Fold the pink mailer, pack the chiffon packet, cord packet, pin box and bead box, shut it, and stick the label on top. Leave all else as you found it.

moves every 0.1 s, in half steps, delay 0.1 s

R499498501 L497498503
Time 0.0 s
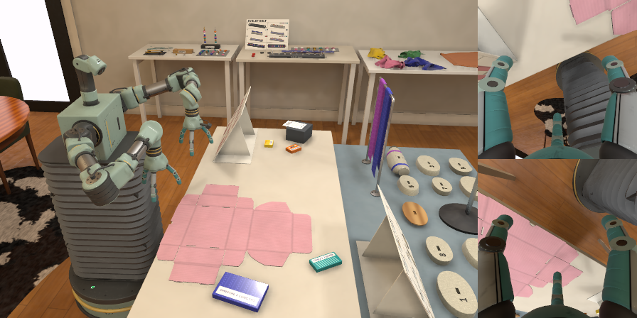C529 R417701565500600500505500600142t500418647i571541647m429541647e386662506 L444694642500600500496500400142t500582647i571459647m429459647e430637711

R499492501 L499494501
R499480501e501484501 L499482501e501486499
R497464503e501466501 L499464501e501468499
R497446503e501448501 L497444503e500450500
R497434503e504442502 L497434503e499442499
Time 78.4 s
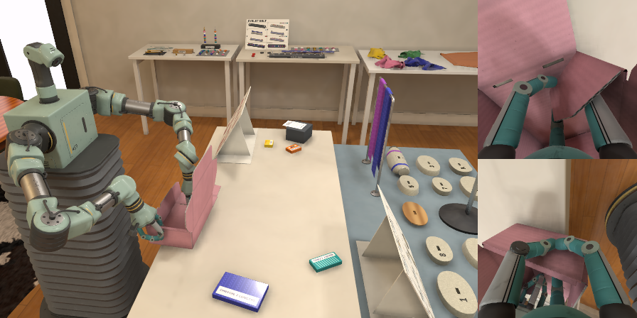C529 R424723517538592504429527564008t500491643i506500641m481510644e372660452 L453730566512599495599488497000t500505646i511498645m495496645e427652634

hold
hold
R503500503499502501500t500513493i486495491m520489489
R506500503499504501500t500510495i489497494m517491492
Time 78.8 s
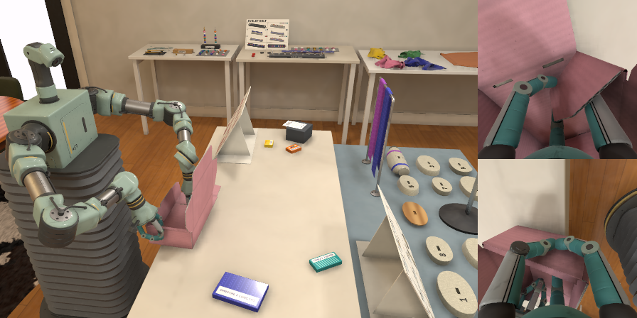C529 R424723517538593498430530564008t500491643i506500641m481510644e376660455 L453730566512599495599488497000t500505646i511498645m495496645e427652634

R506504503t500509495i491498495m515492493
R506512503t500508496i492499496m513492494
R504518502m513492494
R504522502t500510494i489497493m516490492
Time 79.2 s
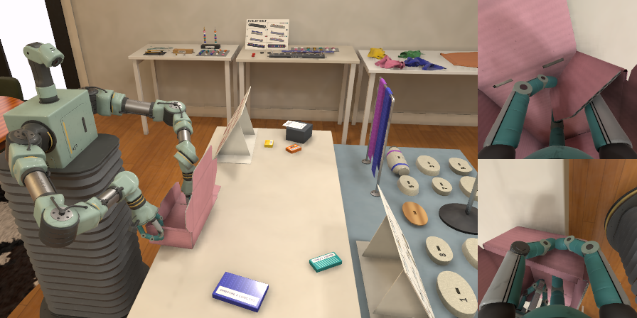C529 R424723518537593498431530566009t500490644i506500641m481511644e376660455 L453730566512599495599488497000t500505646i511498645m495496645e427652634

R504522502t500514491i484495489m521488488
R503522500501500501500t500515491m522488488
R503522497513494499500i484495490
R502520496527488497500e442512466
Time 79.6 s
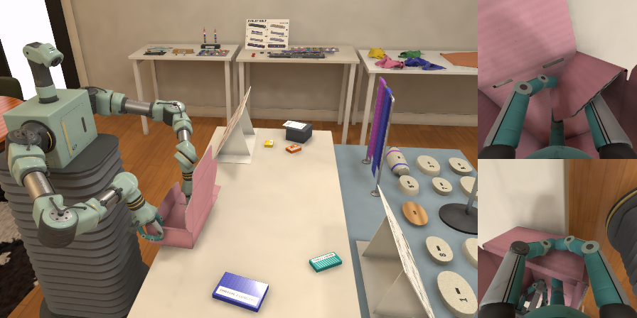C529 R424724517538592499431530566007t500491643i506499640m482510643e375660455 L453730566512599495599487497000t500505646i511498645m494496645e427653634

R500518494536484495500
R499516493541482495500i484495490
R499516493543482493500
R499514493540482493500m523487487
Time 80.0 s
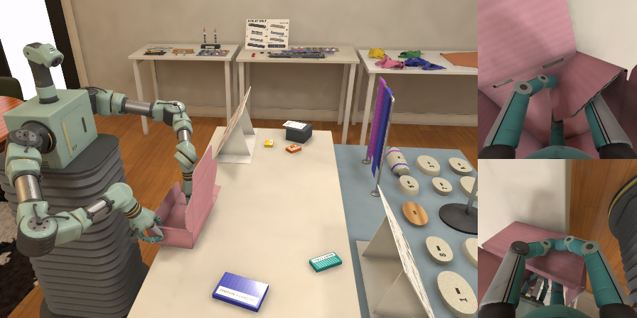C529 R424724517541589521426519564008t500491643i505499640m481511644e364661448 L453730566512599495599488497000t500505646i511498645m495496645e427653634

R499510496533486494500
R500508497m525486485
R499506501504498502500
R500506506490504504500
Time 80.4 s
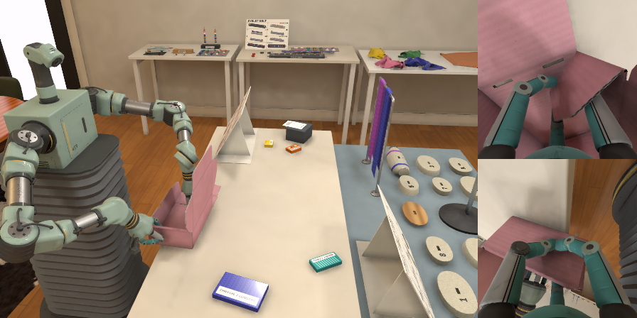C529 R424725516542582539422511562009t500492643i505500640m479512646e354662443 L453730566512599495599488497000t500505646i511498645m495496645e427653634

R500506506481508506500
R501504507478510506500
R501506507477510507500
R501506507477508507500
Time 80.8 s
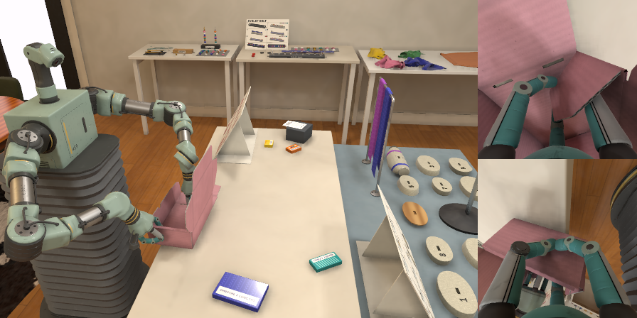C529 R424724517542586528425516564009t500491643i505500640m480511645e357662445 L453730566512599495599488497000t500505646i511498645m495496645e427653634

R501506507477508507500
R501508507476510506500
R502510509471512507500
R504510510467514508500m523487487e579492548
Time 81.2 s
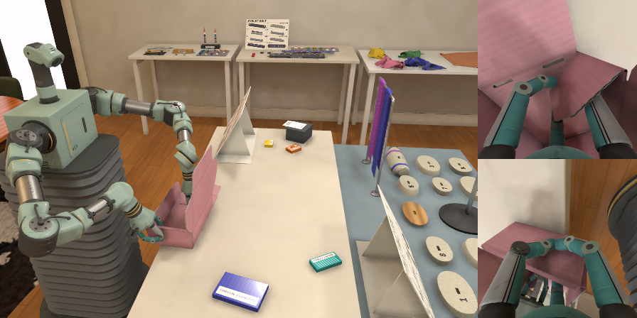C529 R424724517541590514428522565008t500491643i506499640m482510644e365662448 L453730566512599495599488497000t500505646i511498645m495496645e427653634

R504510507473510509500
Rm521488488
hold
Rm520489489
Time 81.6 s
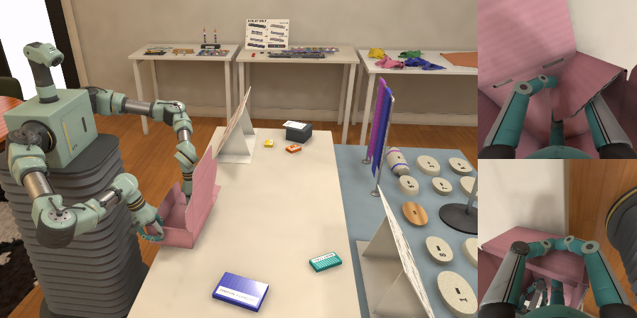C529 R424724517538593500430529566007t500491643i506499640m483509642e375660454 L453730566512599495599488497000t500505646i511498645m495496645e427652634

R503512503499500501500
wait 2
R503502500507496499500
R501494499517492498500
R500494494529488496500
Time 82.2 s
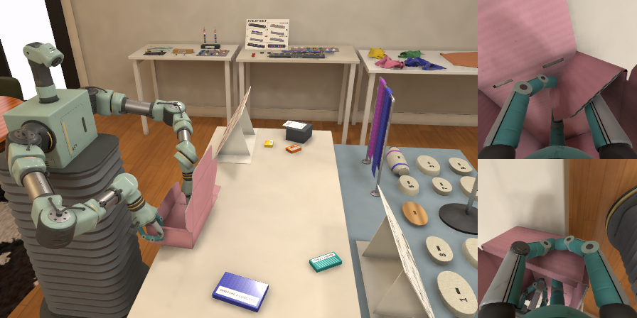C529 R424724517538592502430528566007t500491643i506499640m483509643e375660454 L453730566512599495599488497000t500505646i511498645m495496645e427652634

R499494493537484493500
R498494491540482491500
R498494491542482489500m522487487
R499492493537484490500
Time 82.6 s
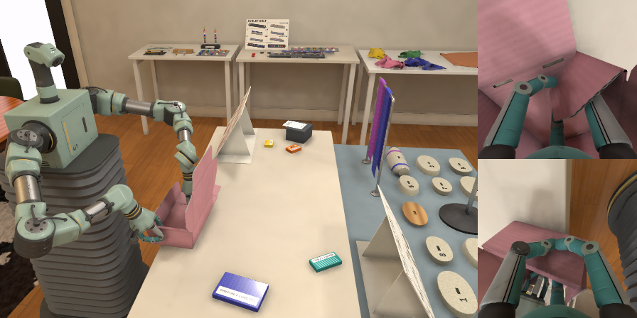C529 R424724517540588524425517564008t500491643i506500641m481511645e362661447 L453730566512599495599488497000t500505646i511498645m495496645e427652634

R497492494531488493500
R499490499513494496500m524486484
R499492501496502501500
R498492504484506504500
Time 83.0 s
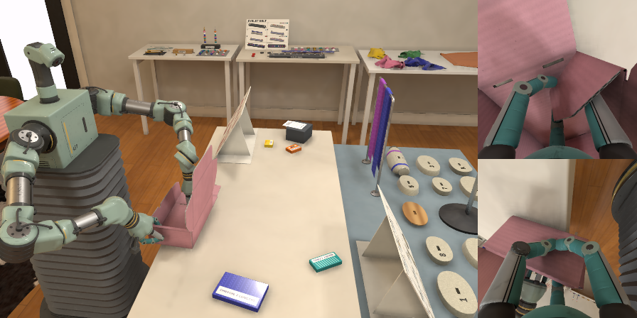C529 R424724516542582539422510562008t500492643i505501641m480512647e353661443 L453730566512599495599488497000t500505646i511498645m495496645e427652634

R500494506480508505500
R501494504479508503500
R501496504477508505500
R501496504477508505500
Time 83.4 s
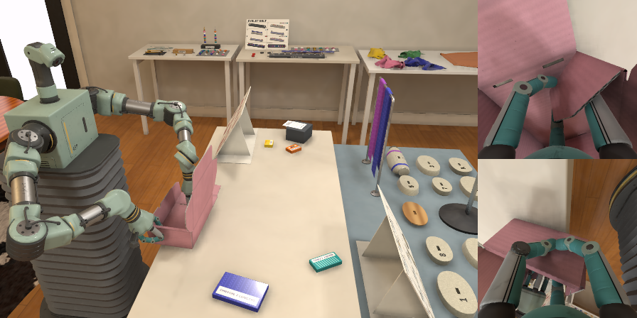C529 R424724517541587527425516564008t500492643i506500641m481511646e358662445 L453730566512599495599488497000t500505646i511498645m495496645e427652634

R501496507477510505500t500515491i482493488m524485484
R501498507471512507500t500510495i488496494m518489490e565490533
R502500509467514508500t500509495i489497494m516490491
R501502507474510507500t500510494i488496493m517489490
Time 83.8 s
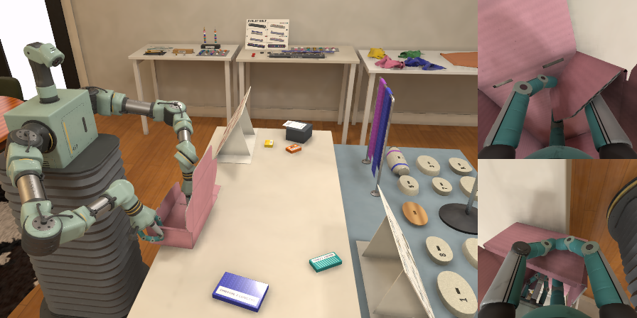C529 R424724517540591510428524565007t500492644i506500641m483511645e366662449 L453730566512599495599488497000t500505646i511498645m494496645e427652634

R503502506t500511494
R503502503496502501500t500513493i485495491m519488490
R501502501t500515491i483493489m521487488
Rt500516490i482493487m522487486
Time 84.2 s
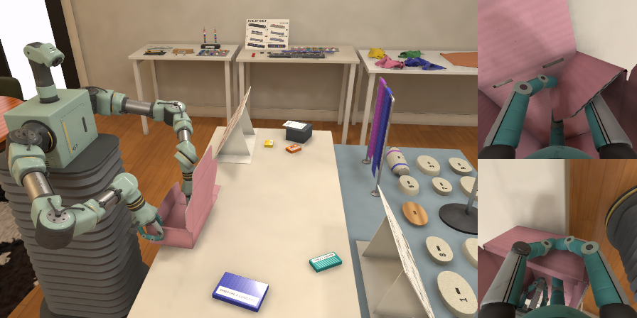C529 R424724517538593501430528566006t500492644i506500641m484510644e374660453 L453730566512599495599488497000t500505646i511498645m495496645e427652634

Rt500517490i481492487m522486486
R503504503t500512493i486495492m517489491
R503508503497500500500t500509495i490497495m513492494
R503514503t500507497i493499497m510493496
R503522503t500505497i495500498m508495496
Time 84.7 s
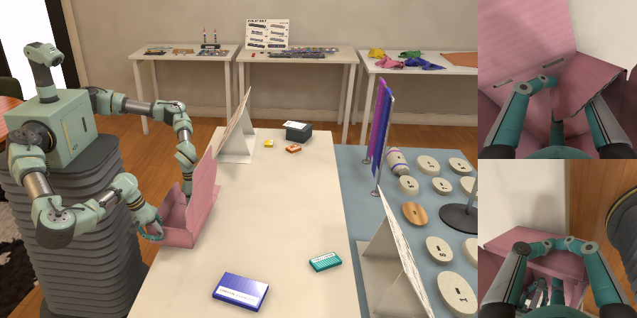C529 R424724517538592500430529566006t500492644i506500642m484510644e374660454 L453730566512599495599488497000t500505646i511498645m494496645e427652634

R503528503499500501500t500504498i496501499m506496497
R501536501i497501500m505496498e504512507
R501536501t500503499i498502501m505497499e505506506
R500532503500500503500m505498499e507502505
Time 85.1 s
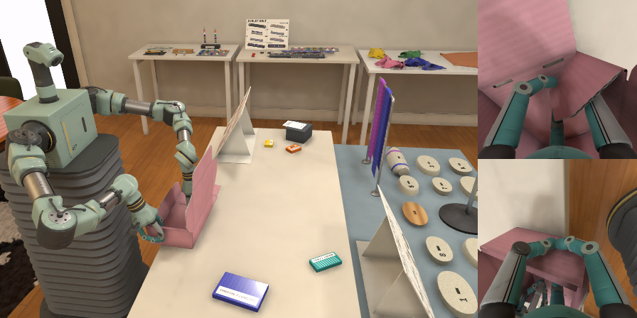C529 R424726517539592499431530566008t500490645i506501642m482509644e375661454 L453730566512599495599488497000t500505646i511498645m494496645e427652634

Rt500503499i498502500
R500516503
Ri499502500m505499499
Rt500503499
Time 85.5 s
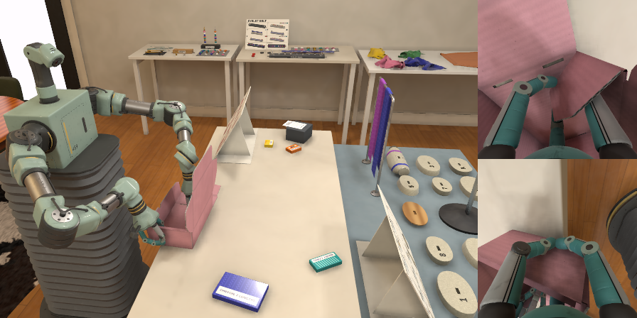C529 R424729517539592499431530566009t500490645i507501643m481509645e375661455 L453730566512599495599488497000t500505646i511498645m494496645e427653634

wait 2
R499506501501498501500t500508496i492498496m513494495
R499498501504496502500t500515491i483493489m522489488
R497496500514494501500t500518489i480491486m525487485
R496494498524490497500t500518489i480491486m524488485
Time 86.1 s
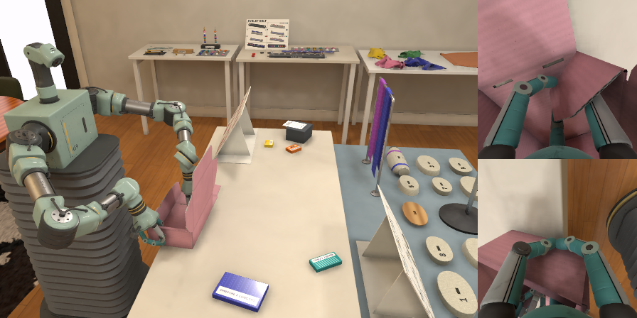C529 R424729517539592500430529566006t500491645i506501642m483508645e375661454 L453730566512599495599488497000t500505646i511498645m494496645e427653634

R494494497534486493500
R496494496539484492500t500518489
R496492496533486492500
R497492497522490494500m523487484
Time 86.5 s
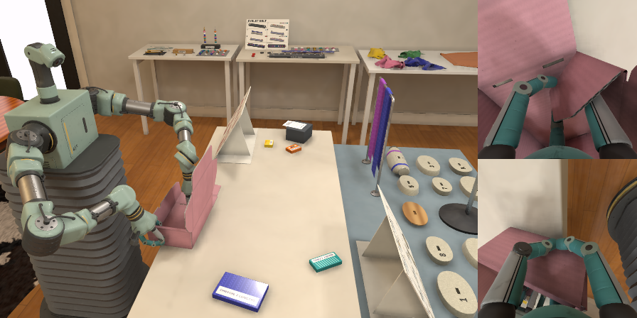C529 R424729517540590517427520565004t500493644i506501642m484508645e365662448 L453730566512599495599488497000t500505646i511498645m495496645e427652634

R499492501501498499500
R500494506483506505500m524487483
R501494510469514507500
R502494511461516508500i480490485
